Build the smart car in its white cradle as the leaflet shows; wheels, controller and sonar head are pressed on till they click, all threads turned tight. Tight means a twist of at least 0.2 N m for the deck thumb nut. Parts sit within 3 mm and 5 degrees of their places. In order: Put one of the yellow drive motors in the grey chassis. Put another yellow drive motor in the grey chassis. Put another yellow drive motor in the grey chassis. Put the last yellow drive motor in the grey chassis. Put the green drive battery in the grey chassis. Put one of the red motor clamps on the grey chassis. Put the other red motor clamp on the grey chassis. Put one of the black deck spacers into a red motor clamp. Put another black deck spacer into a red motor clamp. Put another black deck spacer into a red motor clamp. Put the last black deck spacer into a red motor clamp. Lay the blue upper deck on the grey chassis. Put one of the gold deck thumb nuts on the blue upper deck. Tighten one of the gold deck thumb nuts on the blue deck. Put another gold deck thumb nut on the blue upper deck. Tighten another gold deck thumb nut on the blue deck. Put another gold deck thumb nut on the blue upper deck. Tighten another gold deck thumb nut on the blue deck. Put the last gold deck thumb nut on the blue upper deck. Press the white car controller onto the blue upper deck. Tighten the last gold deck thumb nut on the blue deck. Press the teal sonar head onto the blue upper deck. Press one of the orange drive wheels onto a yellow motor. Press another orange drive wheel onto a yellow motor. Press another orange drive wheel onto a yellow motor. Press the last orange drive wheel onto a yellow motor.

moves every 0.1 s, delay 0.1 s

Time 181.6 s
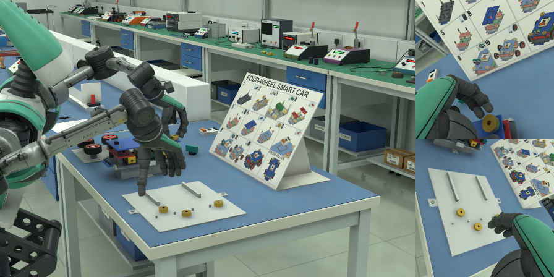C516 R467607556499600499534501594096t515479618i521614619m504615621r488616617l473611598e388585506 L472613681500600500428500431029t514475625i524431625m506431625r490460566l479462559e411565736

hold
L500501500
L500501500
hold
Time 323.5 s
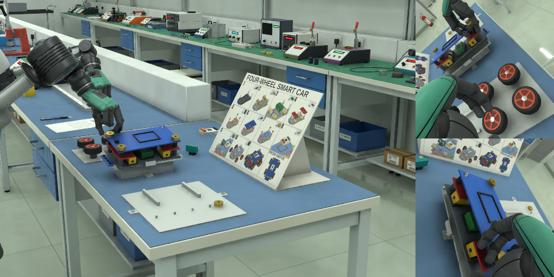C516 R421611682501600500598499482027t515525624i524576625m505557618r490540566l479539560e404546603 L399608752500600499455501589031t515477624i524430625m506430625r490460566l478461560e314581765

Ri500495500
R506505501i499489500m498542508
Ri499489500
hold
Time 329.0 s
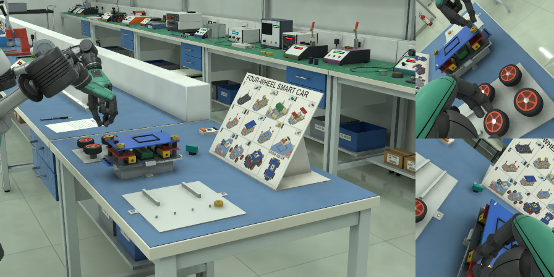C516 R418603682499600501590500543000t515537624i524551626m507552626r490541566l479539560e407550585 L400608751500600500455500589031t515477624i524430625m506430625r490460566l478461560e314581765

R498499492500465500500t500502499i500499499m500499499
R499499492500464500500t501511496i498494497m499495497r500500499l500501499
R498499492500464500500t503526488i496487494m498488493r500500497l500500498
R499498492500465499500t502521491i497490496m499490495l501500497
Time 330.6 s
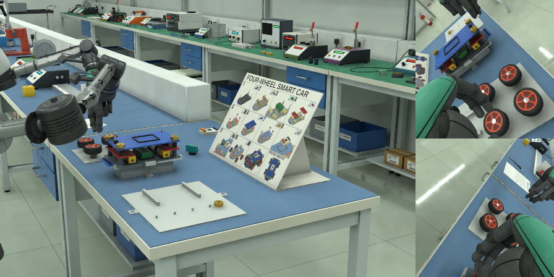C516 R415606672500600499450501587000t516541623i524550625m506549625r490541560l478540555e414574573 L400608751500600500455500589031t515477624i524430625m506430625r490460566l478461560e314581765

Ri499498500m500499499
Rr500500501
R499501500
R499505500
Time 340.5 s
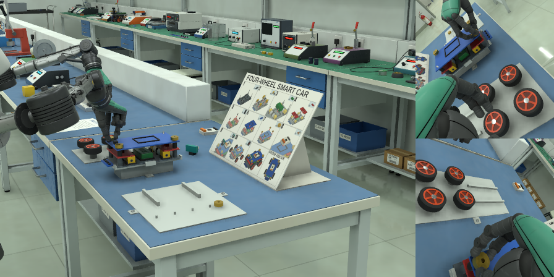C516 R422614678502600504535496594008t510535622i530554623m502562625r490543556l478542551e410567568 L400608751500600500455500589031t515477624i524430625m506430625r490460566l478461560e314581765

Rt510540477i490485493m502481490
R498500503500506500500
R497500503500516500500i490476490m498480489
R494499502499523500500i494473488m495482490
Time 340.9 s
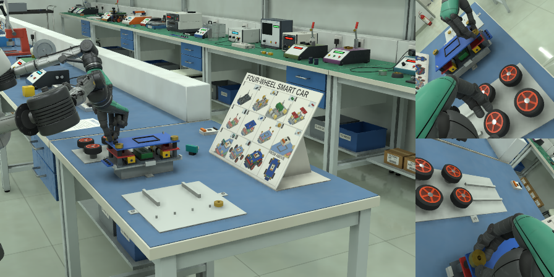C516 R424614678502600504538496592011t512536622i526565626m510559624r490543556l478542551e410567568 L401608751499600500455500589031t515477624i524430625m506430625r490460566l478461560e314581765

R496499502499525500500
R497499503500518500500
Rt517537478i492477490m502485492
R498498502
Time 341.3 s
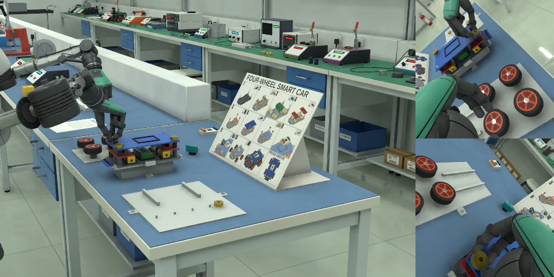C516 R423615678503600503564496577004t505540621i529561625m503557623r490543556l478542551e410564572 L400608751500600500455500589031t515477624i524430625m506430625r490460566l478461560e314581765

hold
Rt519534479m495482490
Rt519531482i490481491m495484491
R497499501t519525488i491484494m496488494r500501499
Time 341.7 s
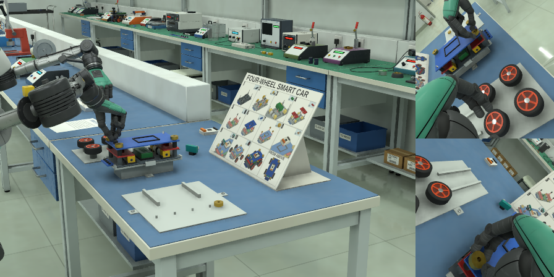C516 R424615678503600503565496576003t506541620i530561625m510558623r490543556l478542551e410564572 L401608751499600500455500589031t515477624i524430625m506430625r490460566l478461560e314581765

R498500501499501500500t519518492i492487495m497491496l500501499e499496502
Rt519510496i493490496m498495498r500501498e499495502
R499500501t516503500i494493498m499499500r500500499
R500498500499500499500t514501501i494494498m500501500
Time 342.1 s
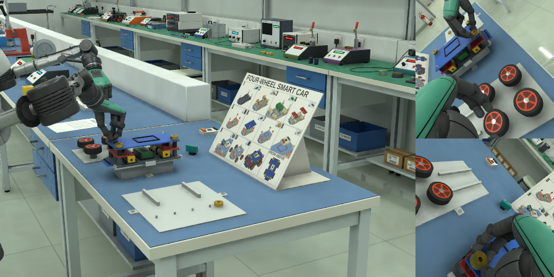C516 R423614678503600503565496576006t506539621i528563626m506558623r490544555l478543550e410563572 L400608751500600500454500589031t515477624i524430625m506430625r490460566l478461560e314581765

R499496500t513501501i495494498m500502501r500500501l501499501
R499493500t510497502i496497499m501504501r500499501
R499490501i498497499r500498503l501499503
R498488501500500500500m501501500r500498504l501499504
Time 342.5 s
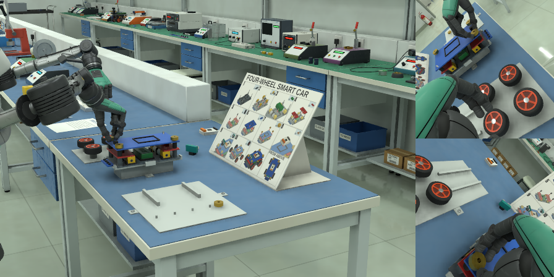C516 R424614678504600502565496576014t510533623i524564626m506561624r490543555l478542550e410562572 L401608751499600500455500589031t515477624i524430625m506430625r490460566l478461560e314581765

R498489501t504502499i500498499r500499504l501499504
R499492500t500502499i500499500m500498500r500499503l500499503
R500495500i500499500r500500502l500499502
Rt499500501m500498501r500499506l500499505
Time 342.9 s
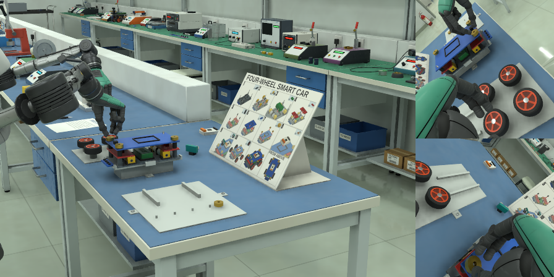C516 R423610679504600502565496576014t516533623i524562625m507562625r490541560l479540555e410561572 L400608751500600500455500589031t515477624i524430625m506430625r490460566l478461560e314581765

Rt500501501i500496500m500496500
Rt500502501m500495501
Rt500504500i500496500m500495500
Rt500505500i500496500m500495500
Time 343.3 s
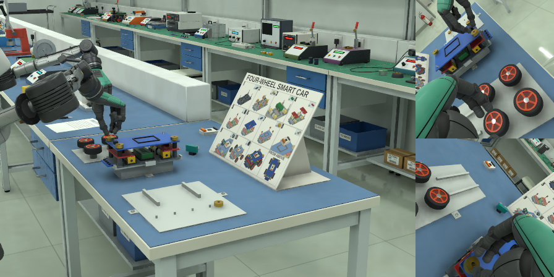C516 R423609679504600502565496576009t515534624i524558625m507558625r490540566l478539560e409561572 L400608751500600500455500589031t515477624i524430625m506430625r490460566l478461560e314581765

Rt500505500i500496501m500494500
Rt500504500i500496500m500496500
R500497499500499500500t500493500i500507500m500509500
R500493499500498500500t500487500i500515500m500516500
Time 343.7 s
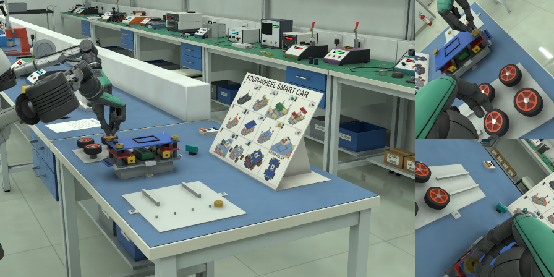C516 R423609679504600502565496576000t515539624i524554626m507551626r490540566l478539560e409561572 L400608751500600500455500589031t515477624i524430625m506430625r490460566l478461560e314581765

R500489500500492500500t500485500i500516500m500517500
R500487500500484500500
R500490500500474500500
R500494500500467500500e503514493
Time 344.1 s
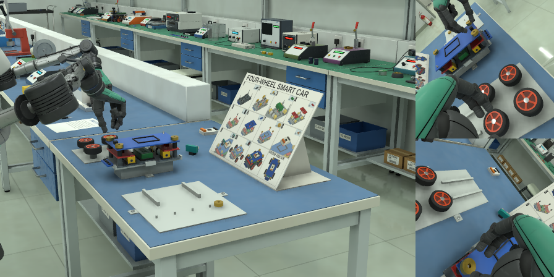C516 R423605679503600502556496583029t515525625i524569625m507569626r490540566l478539560e409562571 L400608751500600500455500589031t515477624i524430625m506430625r490460566l478461560e314581765

R500497500500464500500e504513498
R500498500499462500500
R500499500499462500500
R500499500499462500500
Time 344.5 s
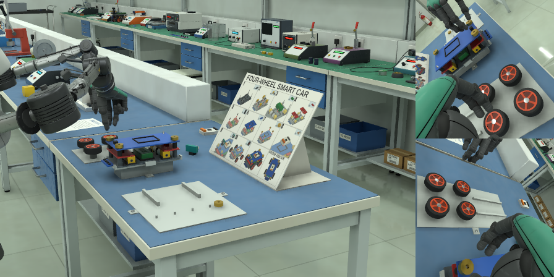C516 R423604679501600503511497599032t515523624i524570625m507570626r490540566l478539560e411567570 L400608751500600500455500589031t515477624i524430625m506430625r490460566l478461560e314581765

R500499500499462500500
R500499500499461500500e509509526
R500499501499461500500
R500498501500462499500
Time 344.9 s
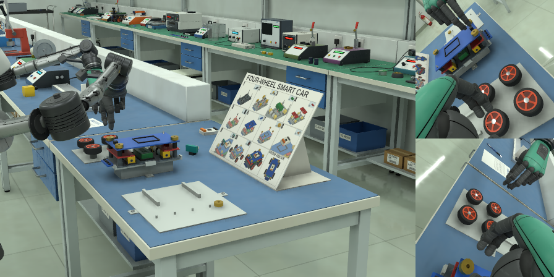C516 R423604679499600501459498591032t515523624i524570625m507570626r490540566l478539560e415573578 L400608751500600500455500589031t515477624i524430625m506430625r490460566l478461560e314581765

R500498501500462499500e505503536
R500499500499462499500
R499499500499462499500
R499499500499462499500e498499539
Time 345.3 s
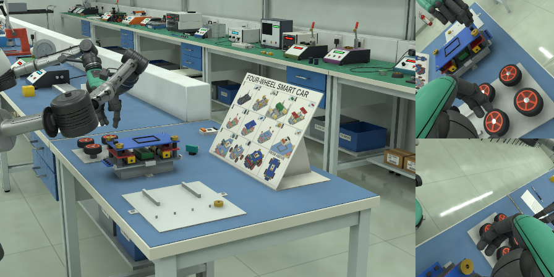C516 R423603679499600501418499558032t515523624i524570625m507570626r490540566l478539560e417574592 L400608751500600500455500589031t515477624i524430625m506430625r490460566l478461560e314581765

R499501500499465499500
R500504500499470499500
R500508500499479499500
R500510500499488499500
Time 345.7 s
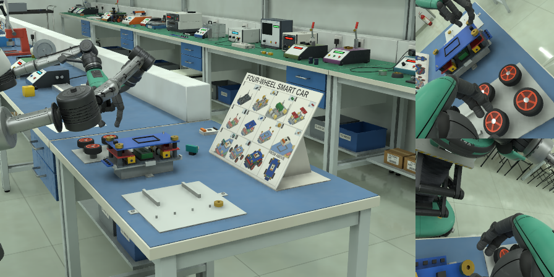C516 R423603679499600500401499513032t515523624i524570625m507570626r490540566l478539560e417575606 L400608751500600500455500589031t515477624i524430625m506430625r490460566l478461560e314581765

R500508500
R499504500
R500500500500500500500
hold
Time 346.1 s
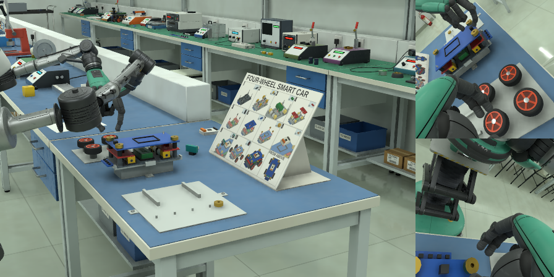C516 R423606679500600499400500502032t515523624i524570625m507570626r490540566l478539560e417576609 L400608751500600500455500589031t515477624i524430625m506430625r490460566l478461560e314581765

hold
R499503500t500501500i500499500m500499500
R499507500
R500510499
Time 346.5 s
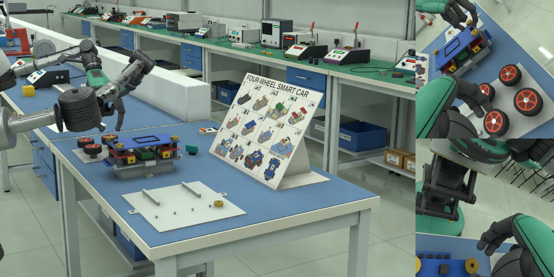C516 R423607679499600499400499502032t515524625i524570625m507570626r490540566l478539560e417576609 L400608751500600500455500589031t515477624i524430625m506430625r490460566l478461560e314581765

R500511500e501503498
R500511500e500501496
R499509500
R499507500
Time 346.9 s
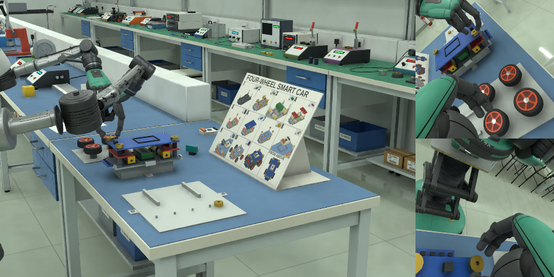C516 R423611679499600499400499502030t515524625i524569625m507569626r490540566l478539560e417578608 L400608751500600500455500589031t515477624i524430625m506430625r490460566l478461560e314581765

R500506500
hold
hold
hold
